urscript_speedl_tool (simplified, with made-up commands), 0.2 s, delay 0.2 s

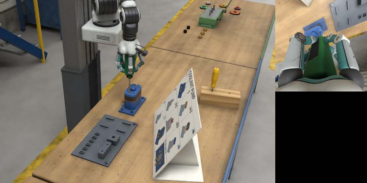R -19 789 1398, -1 100 1, -98 -1 19, 39, tips 0 -30 145, 27 -10 146, 17 20 145, -14 22 145, -24 -7 145. Base. Camera 1020, 1 55 84, 100 -3 0

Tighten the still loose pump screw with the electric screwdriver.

speedl(in_tool([0.000, 0.000, 0.000, 0.00, 0.00, 0.00]), a=5)
rq_move(217)
set_thumb([0.000, 0.000, 0.000])
set_index([0.005, 0.005, 0.000])
set_middle([-0.006, 0.005, 0.000])
set_ring([0.000, 0.000, 0.000])
set_little([0.005, -0.003, -0.010])
set_base([0.000, 0.000, 0.00])
